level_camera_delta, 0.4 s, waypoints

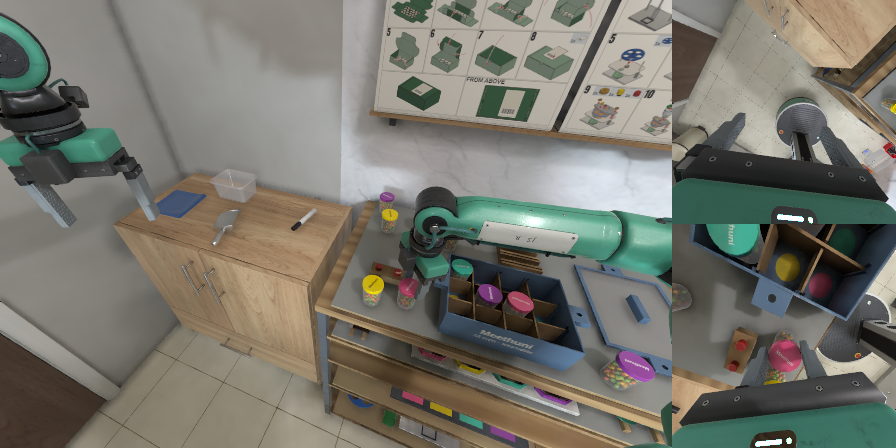R 178 492 378, 1 100 1, 25 0 -97, 46. L -342 244 318, 0 100 0, 99 0 13, 110. Base. Camera 577, 0 64 77, 100 0 0

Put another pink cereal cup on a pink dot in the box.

R528428485500494500497 L500500500 B500500500
